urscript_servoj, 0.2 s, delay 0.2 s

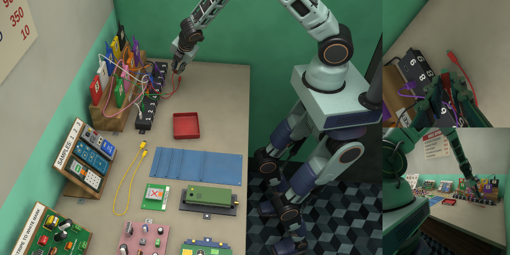R joints 22 42 -7 105 -45 20 -34, 501 -343 92, 14 -42 -90, -72 58 -38, 15. Torso joints 398. Base. Camera 676 949 1044, -13 -69 -71, -98 18 0
servoj([0.3833, 0.7377, -0.1235, 1.8271, -0.7785, 0.3439, -0.5985])
rq_move(228)
set_torso([0.398])
set_base([0.000, 0.000, 0.0000])

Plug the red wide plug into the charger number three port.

servoj([0.3397, 0.6345, -0.1342, 2.0587, -0.4873, -0.0642, -0.2495])
rq_move(255)
